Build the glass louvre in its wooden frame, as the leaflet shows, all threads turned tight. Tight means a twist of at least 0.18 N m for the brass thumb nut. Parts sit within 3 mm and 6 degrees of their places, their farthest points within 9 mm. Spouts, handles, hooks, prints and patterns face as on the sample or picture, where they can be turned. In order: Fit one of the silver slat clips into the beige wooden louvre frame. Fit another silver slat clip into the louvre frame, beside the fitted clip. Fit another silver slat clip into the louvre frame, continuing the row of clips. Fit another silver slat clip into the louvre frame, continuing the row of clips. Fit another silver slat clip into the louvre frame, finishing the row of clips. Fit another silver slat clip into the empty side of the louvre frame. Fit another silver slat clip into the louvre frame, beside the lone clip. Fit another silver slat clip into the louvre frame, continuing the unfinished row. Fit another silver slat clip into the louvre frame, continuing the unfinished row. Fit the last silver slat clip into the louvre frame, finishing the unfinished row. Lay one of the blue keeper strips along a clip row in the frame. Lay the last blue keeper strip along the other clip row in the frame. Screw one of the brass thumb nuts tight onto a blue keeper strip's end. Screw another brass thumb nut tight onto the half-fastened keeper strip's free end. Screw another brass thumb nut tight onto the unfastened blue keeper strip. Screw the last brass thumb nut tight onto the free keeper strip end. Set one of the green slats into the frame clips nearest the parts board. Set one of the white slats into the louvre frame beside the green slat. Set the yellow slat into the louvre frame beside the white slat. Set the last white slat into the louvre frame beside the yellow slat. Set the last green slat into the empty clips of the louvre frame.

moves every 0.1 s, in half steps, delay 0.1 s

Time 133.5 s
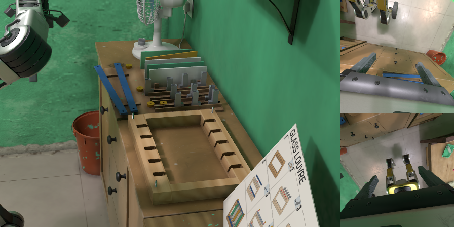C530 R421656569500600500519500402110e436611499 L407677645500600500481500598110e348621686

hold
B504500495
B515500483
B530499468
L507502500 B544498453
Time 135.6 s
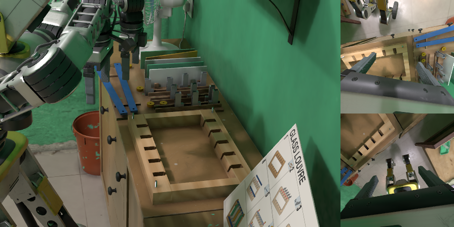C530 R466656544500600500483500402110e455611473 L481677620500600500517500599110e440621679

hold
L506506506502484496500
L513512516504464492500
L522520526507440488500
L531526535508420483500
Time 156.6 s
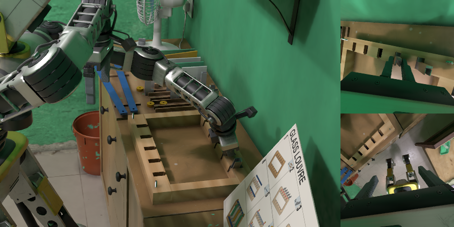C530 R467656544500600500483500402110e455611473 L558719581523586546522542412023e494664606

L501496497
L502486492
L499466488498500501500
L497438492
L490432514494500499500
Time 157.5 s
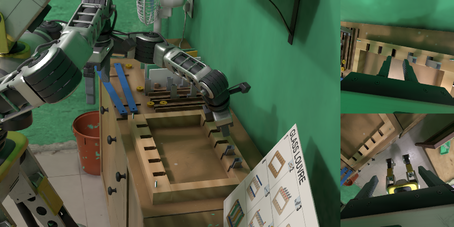C530 R467656544500600500483500402110e455611473 L552706592525588540522535409032e495658623

L455508598489500498500
L456508599489500498500
L459506600489498498500
L459506600489498498500
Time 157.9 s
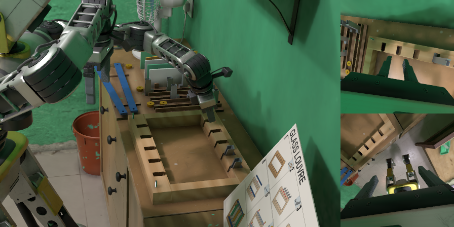C530 R467656544500600500483500402110e455611473 L543707612527590533524527407032e486660649

L459506597487500499500
L459506597487500499500
L457506598489500498500
L457506598489500498500
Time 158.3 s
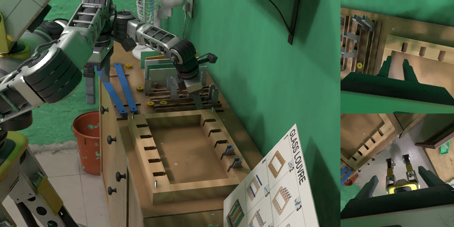C530 R467656544500600500483500402110e455611473 L534708633529593525524518405032e470660669

L459504597489500498500
L459504597489498498500
L457504598488498496500
L459504597488500496500
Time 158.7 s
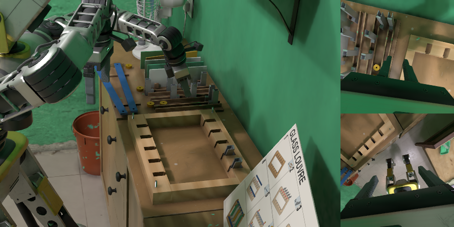C530 R467656544500600500483500402110e455611473 L525709654531594517525509404032e450656682

L460504594489500498500
L465504581492500498500
L474504558494500499500
L486502536496500498500
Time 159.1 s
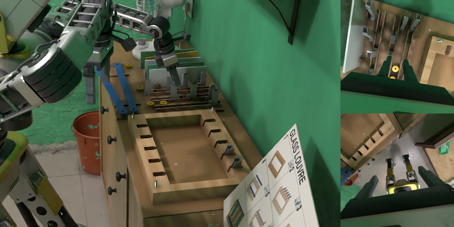C530 R467656544500600500483500402110e455611473 L517710673533594510525502403032e432650688

L492502520
L497500509
L499500503
L500500500
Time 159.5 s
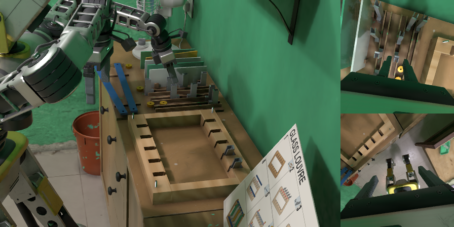C530 R467656544500600500483500402110e455611473 L516710676534594509525500403032e428648688

hold
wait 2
L500516500498498501500
L501534502
L501542502
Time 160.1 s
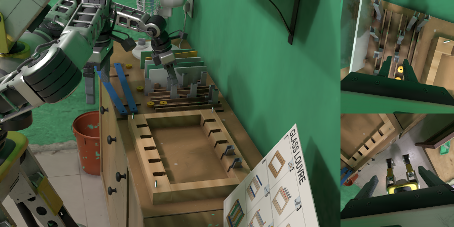C530 R467656544500600500483500402110e455611473 L516712676533594508526500403032e428648688

L500538500
L500526500
L500514500
L500506500
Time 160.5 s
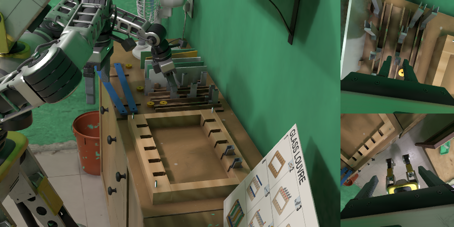C530 R467656544500600500483500402110e455611473 L516719677533594508526500403032e430649688

hold
hold
L500500500500500500468
hold
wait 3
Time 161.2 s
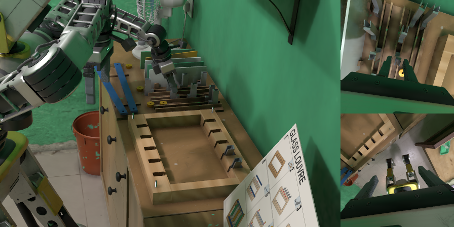C530 R467656544500600500483500402110e455611473 L516720677533594508526500403032e430649688

hold
L500496500
L500482500
L502464496
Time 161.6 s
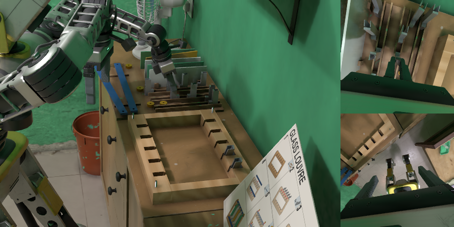C530 R467656544500600500483500402110e455611473 L516719677533594508526500403013e430649688

L511448476503500501500
L523442451508500502500
L535462426512500504500
L543486409514500503500
